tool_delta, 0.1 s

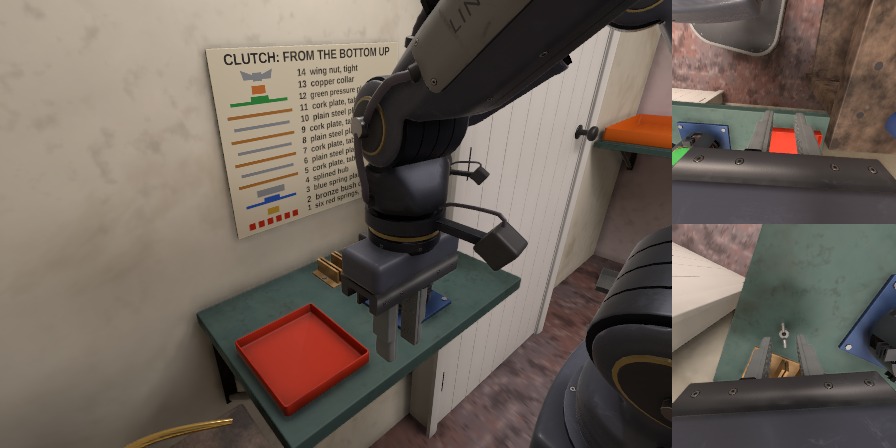R 174 360 670, 0 100 0, -36 0 -93, 30. L 55 276 293, 0 100 0, -78 0 -62, 26. Base. Camera 408, -2 43 90, 100 4 0

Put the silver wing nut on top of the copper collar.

R501500519501500500500 L500500500500500500500 B500500500
